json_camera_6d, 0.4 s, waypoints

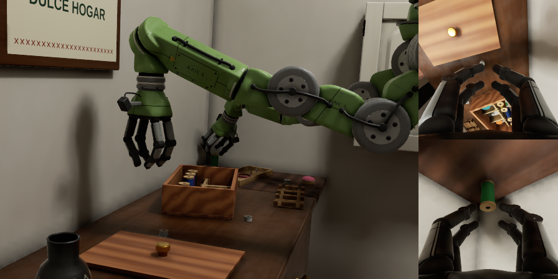R 16 39 1816, -36 73 58, -82 4 -57, 38, tips 19 -27 147, 18 27 147, -18 26 147, -18 -27 146. L -129 44 1021, -5 99 14, -82 -12 57, 13, tips 18 14 146, 18 -15 146, -18 -15 146, -18 14 147. Base. Camera 359, 5 -99 -14
{"right": {"position": [0.016, 0.039, 1.816], "rotation": [0.437, 0.681, -0.588, -0.823, 0.039, -0.567], "gripper": 0.038, "thumb": [0.019, -0.027, 0.147], "index": [0.018, 0.027, 0.147], "middle": [-0.018, 0.026, 0.147], "ring": [-0.018, -0.027, 0.146]}, "left": {"position": [-0.129, 0.044, 1.021], "rotation": [-0.575, 0.086, -0.813, -0.816, -0.120, 0.565], "gripper": 0.013, "thumb": [0.018, 0.014, 0.146], "index": [0.018, -0.015, 0.146], "middle": [-0.018, -0.015, 0.146], "ring": [-0.018, 0.014, 0.147]}, "base": [0.000, 0.000, 0.000]}

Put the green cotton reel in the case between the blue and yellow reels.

{"right": {"position": [0.015, 0.042, 1.817], "rotation": [0.437, 0.682, -0.587, -0.823, 0.039, -0.567], "gripper": 0.028, "thumb": [0.019, -0.019, 0.147], "index": [0.018, 0.022, 0.147], "middle": [-0.018, 0.021, 0.147], "ring": [-0.018, -0.019, 0.146]}, "left": {"position": [-0.129, 0.044, 1.021], "rotation": [-0.576, 0.087, -0.813, -0.816, -0.120, 0.565], "gripper": 0.012, "thumb": [0.018, 0.014, 0.146], "index": [0.018, -0.015, 0.146], "middle": [-0.018, -0.015, 0.146], "ring": [-0.018, 0.014, 0.147]}, "base": [0.000, 0.000, 0.000]}
